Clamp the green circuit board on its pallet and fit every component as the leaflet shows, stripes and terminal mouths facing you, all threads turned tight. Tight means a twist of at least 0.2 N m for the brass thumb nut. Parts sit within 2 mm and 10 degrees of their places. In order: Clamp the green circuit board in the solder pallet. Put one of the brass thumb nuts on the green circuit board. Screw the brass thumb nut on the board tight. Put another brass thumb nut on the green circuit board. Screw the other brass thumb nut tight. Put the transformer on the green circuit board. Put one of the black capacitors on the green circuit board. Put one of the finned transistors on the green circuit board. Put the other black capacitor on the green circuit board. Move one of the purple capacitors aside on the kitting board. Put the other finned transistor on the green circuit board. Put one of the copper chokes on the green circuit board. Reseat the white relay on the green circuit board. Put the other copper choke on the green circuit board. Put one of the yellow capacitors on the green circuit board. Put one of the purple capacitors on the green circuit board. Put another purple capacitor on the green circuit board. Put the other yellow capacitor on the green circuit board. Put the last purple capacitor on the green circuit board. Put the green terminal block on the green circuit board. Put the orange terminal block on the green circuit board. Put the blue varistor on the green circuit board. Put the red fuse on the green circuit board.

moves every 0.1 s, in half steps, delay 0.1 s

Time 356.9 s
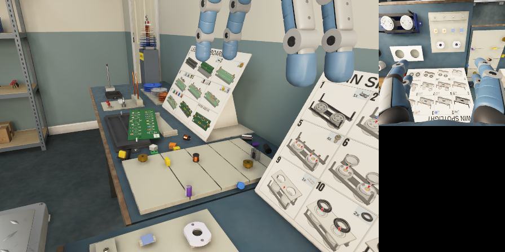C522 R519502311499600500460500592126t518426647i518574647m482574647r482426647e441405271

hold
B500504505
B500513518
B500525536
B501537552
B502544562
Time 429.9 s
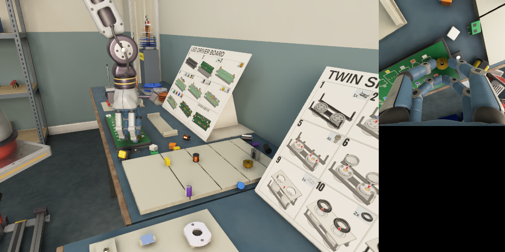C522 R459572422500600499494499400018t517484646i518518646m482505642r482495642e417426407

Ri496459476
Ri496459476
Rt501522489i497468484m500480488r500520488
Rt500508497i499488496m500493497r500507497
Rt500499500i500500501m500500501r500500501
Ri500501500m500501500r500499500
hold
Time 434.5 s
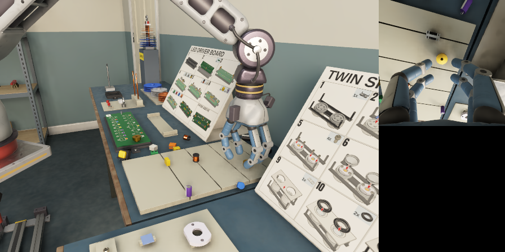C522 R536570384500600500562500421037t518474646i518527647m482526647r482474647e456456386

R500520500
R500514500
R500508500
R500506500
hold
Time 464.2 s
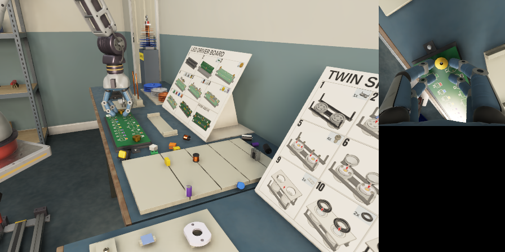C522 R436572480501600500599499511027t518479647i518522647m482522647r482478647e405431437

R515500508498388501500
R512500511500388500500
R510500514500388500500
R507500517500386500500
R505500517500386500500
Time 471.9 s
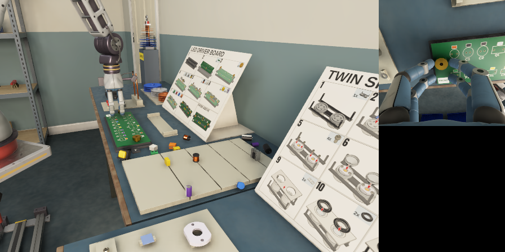C522 R432572482500600500552500414028t518478647i518522647m482521647r482479647e403431438

R513500488500388500500t501500500
R516500491499388498500
R517500495499388498500
R516498499500388500500
R518500503498388501500
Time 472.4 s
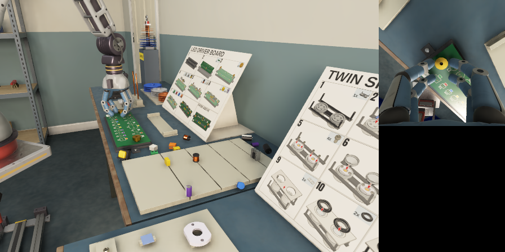C522 R436572480500600500600500500028t519478647i518522647m482522647r482478647e405431437

R516500506498386499500
R515500508500386500500
R513500511500388500500
R510502514500388500500
R507500517499388498500
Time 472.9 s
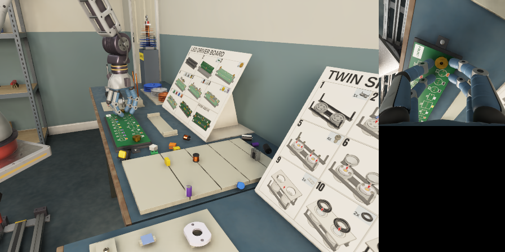C522 R439572482500600500552500586028t519478647i518522647m482522647r482478647e407432438

R503498518499388498500
R499500517500388500500
R497500518498386501500
R494500516498386501500
R489500513500388500500
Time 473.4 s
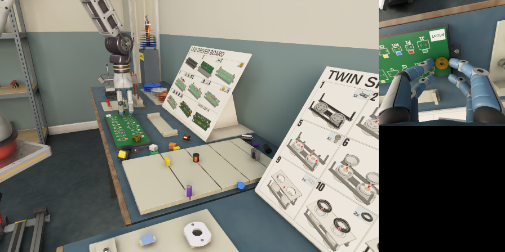C522 R440572486500600500453500588028t519478647i518522647m482522647r482478647e407434441

R489500512500388500500
R486500508499388498500
R483500507500388500500
R482500503500388500500
R483500499500388500500
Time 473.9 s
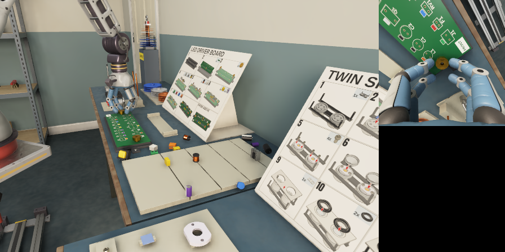C522 R436572489500600500400500505028t519478647i518522647m482522647r482478647e405433442

R484500494500388500500
R486500494500398500500
R491500496500438500500
R498500499500478500500
hold
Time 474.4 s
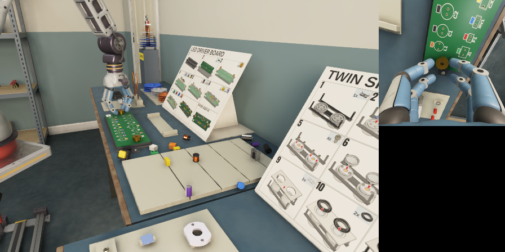C522 R433572488500600500426500433028t519478647i518522647m482522647r482478647e404432441

hold
Rt500502500i500498500m500497500r500503500
Rt500505500i500495500m500494500r500506500
Ri500495500
Rt500501499i500497499m500498499r500502499
R500500500t500503498i500492497m500494497r500506497
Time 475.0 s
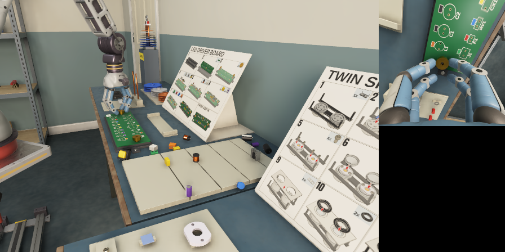C522 R433572488500600500426500433023t519482647i518520647m482517647r482483647e404432441

Rt500508497i500487495m500490496r500510496
R502500501500510500500t500509496i500485494m500488495r500512495
R507500504500548500500t500509497
R512498507500586500500t500510497i500484495m500495498r500505498
R516498506500606500500
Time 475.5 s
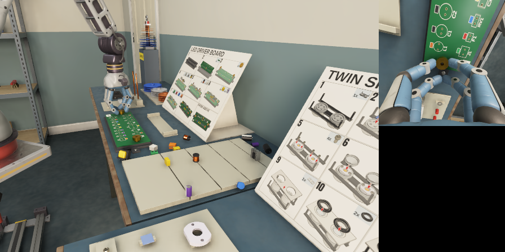C522 R434572488500600500412500452020t519483646i518519646m482507642r482493642e404433441

R517500501500610500500
R516500499500610500500
R515500496500610500500
R516500491500610500500
R514500490502610499500
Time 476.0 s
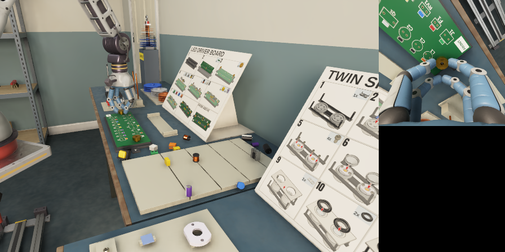C522 R437572488500600500408500539020t519483646i518519647m482507642r482494642e406434441

R511500487502610499500
R508500485500612500500
R506500484501612502500
R501500483500610500500
R499500484500610500500
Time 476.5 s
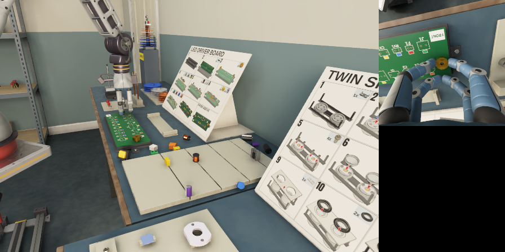C522 R440572485500600500484500599020t519483646i518519647m482507642r482494642e407433439

R496500485500610500500
R492500486502610499500
R490500488502610499500
R487500491500610500500
R486500494501610502500
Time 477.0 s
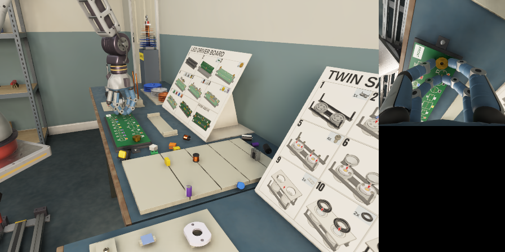C522 R438572480500600500581500559020t519482647i518518647m482507642r482494642e406431437

R484500496502612501500
R485500498500602500500
R491500498500562500500
R498500501500522500500
R500500500
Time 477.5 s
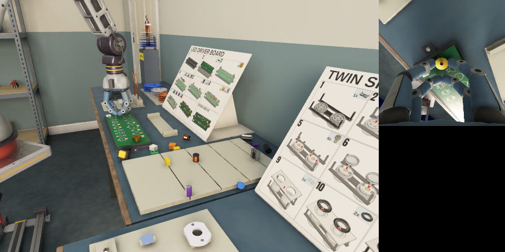C522 R435572480500600500599500485020t518482647i518518647m482507642r482494642e405431437

hold
Rt500515494i500481492m500491497r500509497
Rt500524489i500468484m500480489r500520489
R500500500500504500500t501529485i500462477m500474483r500526483
R498500501500518500500i499461477m500474483r500526483
R496500501500530500500t501530484i499460476m500473482r500527482
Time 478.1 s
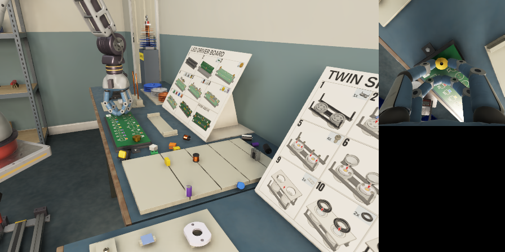C522 R435572480500600500598500481019t518483646i518517646m482505642r482495642e405431437

R494500502500536500500i499460476
R494500502500536500500i499460476
R495500504500536500500
R497500503500534500500
R502500499500492500500
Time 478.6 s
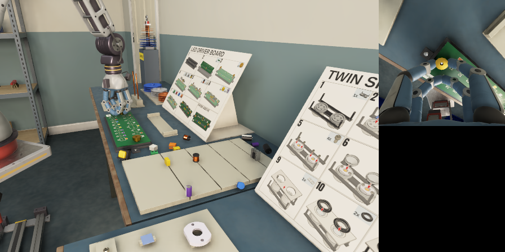C522 R433572480500600499587500452019t517483646i518517646m482505642r482495642e404431437

Ri499460476
Ri499460476
R500500500i498460476
Ri498460476
R500500500500504500500i498460476
R498498501500516500500i498460476
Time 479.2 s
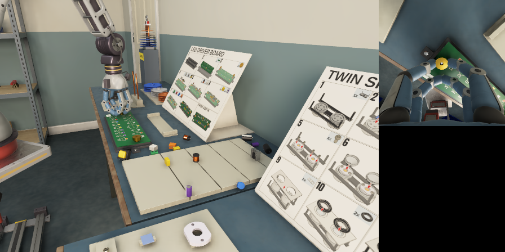C522 R434572480500600500591500459018t518483646i518517646m482505642r482495642e404431437

R497498503500528500500i498460476
R495498504500534500500i498460476
R497498503500530500500i498460476
R498498499500518500500i498460476
R497498497i498460476
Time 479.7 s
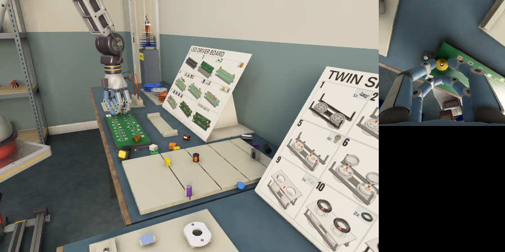C522 R433572481500600500580500441018t518483646i518517646m482505642r482495642e404431438

Ri498460476
Ri498460476
R497498497500506500500i498460476
R495498497500518500500i497460476
R493498498500528500500i497460476
R494500500500534500500i497460476
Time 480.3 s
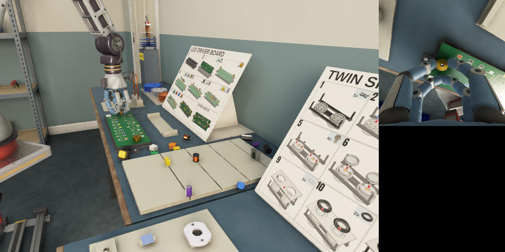C522 R433572481500600500573500431018t518484646i518518646m482505642r482495642e403431438

R494500500501530502500i497459476
R498498501501518502500i497459476
Ri497459476
Ri497460476
Ri497460476
Ri497460476
Ri497460476
R498498499i497460476
Ri496460476
R499498498i496459476
R499498498t502529484i496459476
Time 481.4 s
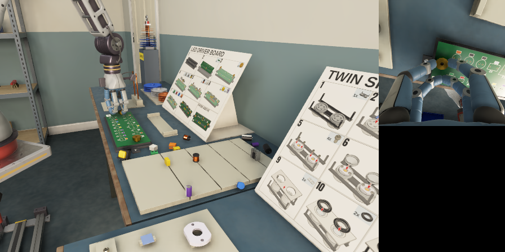C522 R432572481499600500563500422018t519483646i518518646m482505642r482495642e403431438

Ri496460476
Ri496460476
R498498501500512500500i496460476
R499498502500524500500i496460476
R499498502500524500500i496459476
Ri496460476
Ri496460476
Ri496460476
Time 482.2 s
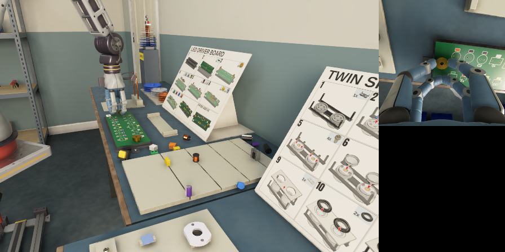C522 R432572482499600500553500415018t518483646i518518646m482505642r482495642e403431438

Rt501527486i497463479m500475484r500525484
Rt500513495i498482493m500488494r500512494
Rt500499500i500499500m500499500r500501500
Ri500501500m500501500r500499500
hold
Rt500500499m500500499r500500499
Rt500499500i500501500m500501500r500499500
Rt500495500i500505500m500507501r500493501
